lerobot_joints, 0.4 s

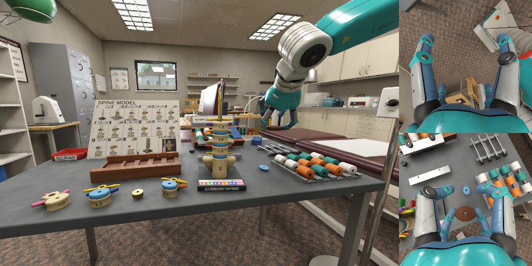R joints 120 93 -123 129 -125 71 59, 471 -452 198, 54 -42 -73, -84 -25 -49, 57, tips 0 -35 123, 35 0 123, 0 35 123, -36 0 124. L joints 97 77 -57 119 -62 104 -20, 361 259 308, 0 0 -100, 0 -100 0, 126, tips 0 73 123, 73 0 123, 0 -73 123, -73 0 123. Torso joints 342. Base. Head -27 11. Camera 161 -42 247, 88 -44 -19, -45 -89 0
{"right_j1.pos": 120.1, "right_j2.pos": 92.9, "right_j3.pos": -123.0, "right_j4.pos": 128.9, "right_j5.pos": -124.9, "right_j6.pos": 71.3, "right_j7.pos": 59.3, "right_grip.pos": 45, "right_thumb_x.pos": 0.0, "right_thumb_y.pos": -34.9, "right_thumb_z.pos": 123.0, "right_index_x.pos": 34.6, "right_index_y.pos": 0.0, "right_index_z.pos": 123.2, "right_middle_x.pos": 0.0, "right_middle_y.pos": 35.3, "right_middle_z.pos": 123.3, "right_ring_x.pos": -35.8, "right_ring_y.pos": 0.0, "right_ring_z.pos": 123.6, "left_j1.pos": 97.5, "left_j2.pos": 76.6, "left_j3.pos": -57.2, "left_j4.pos": 119.1, "left_j5.pos": -62.0, "left_j6.pos": 103.8, "left_j7.pos": -20.4, "left_grip.pos": 100, "left_thumb_x.pos": 0.0, "left_thumb_y.pos": 72.7, "left_thumb_z.pos": 123.1, "left_index_x.pos": 72.8, "left_index_y.pos": 0.0, "left_index_z.pos": 123.1, "left_middle_x.pos": 0.0, "left_middle_y.pos": -72.8, "left_middle_z.pos": 123.1, "left_ring_x.pos": -72.8, "left_ring_y.pos": 0.0, "left_ring_z.pos": 123.1, "t1.pos": 342.2, "forward.pos": 0.0, "left.pos": 0.0, "turn_left.pos": 0.0, "pan.pos": -26.7, "tilt.pos": 11.0}

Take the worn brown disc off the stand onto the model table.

{"right_j1.pos": 103.8, "right_j2.pos": 86.2, "right_j3.pos": -123.0, "right_j4.pos": 126.5, "right_j5.pos": -137.1, "right_j6.pos": 69.5, "right_j7.pos": 76.2, "right_grip.pos": 33, "right_thumb_x.pos": 0.0, "right_thumb_y.pos": -34.9, "right_thumb_z.pos": 122.6, "right_index_x.pos": 34.4, "right_index_y.pos": 0.0, "right_index_z.pos": 123.0, "right_middle_x.pos": 0.0, "right_middle_y.pos": 29.7, "right_middle_z.pos": 122.4, "right_ring_x.pos": -29.9, "right_ring_y.pos": 0.0, "right_ring_z.pos": 123.0, "left_j1.pos": 97.5, "left_j2.pos": 76.6, "left_j3.pos": -57.2, "left_j4.pos": 119.1, "left_j5.pos": -62.0, "left_j6.pos": 103.9, "left_j7.pos": -20.3, "left_grip.pos": 100, "left_thumb_x.pos": 0.0, "left_thumb_y.pos": 72.7, "left_thumb_z.pos": 123.1, "left_index_x.pos": 72.8, "left_index_y.pos": 0.0, "left_index_z.pos": 123.1, "left_middle_x.pos": 0.0, "left_middle_y.pos": -72.8, "left_middle_z.pos": 123.1, "left_ring_x.pos": -72.8, "left_ring_y.pos": 0.0, "left_ring_z.pos": 123.1, "t1.pos": 342.0, "forward.pos": 0.2, "left.pos": 0.0, "turn_left.pos": 0.0, "pan.pos": -26.7, "tilt.pos": 11.1}
